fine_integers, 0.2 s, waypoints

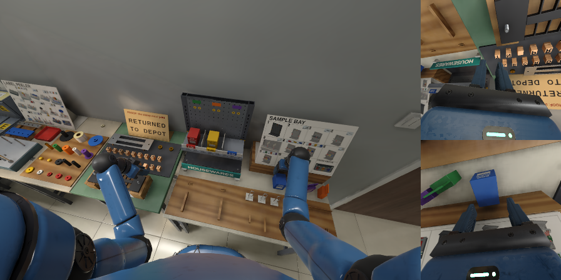R 557 -363 101, 11 -1 -99, 10 99 0, 68. L 451 359 216, 35 -23 -91, 53 85 -1, 24. Base. Camera 106 5 925, 62 5 -78, 8 -100 0
55672,-36298,10119,1531,30231,-86,6828,45126,35895,21647,7483,26164,-1757,2386,0,0,0

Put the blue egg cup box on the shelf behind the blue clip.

55566,-36762,9861,1539,30221,-139,6828,45132,35946,21624,7482,26165,-1761,2386,3,8,2
